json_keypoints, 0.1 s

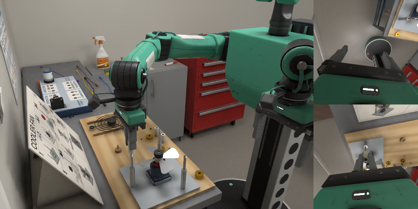R 702 91 187, 0 0 -100, 1 -100 0, 17. L 436 356 264, 0 0 -100, 0 -100 0, 110. Base. Camera 903 650 605, -41 -80 -44, -89 45 1
{"right": {"points": [701.3, 90.2, 307.1, 701.3, 109.1, 187.2, 701.7, 72.3, 187.0]}, "left": {"points": [436.3, 356.6, 383.7, 435.9, 291.3, 263.9, 436.0, 421.3, 263.5]}, "base": [0.0, 0.0, 0.000]}

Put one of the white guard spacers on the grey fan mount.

{"right": {"points": [700.9, 90.6, 302.1, 701.0, 101.1, 182.2, 701.2, 81.1, 182.1]}, "left": {"points": [436.4, 356.5, 383.7, 435.9, 291.2, 263.8, 436.0, 421.2, 263.6]}}
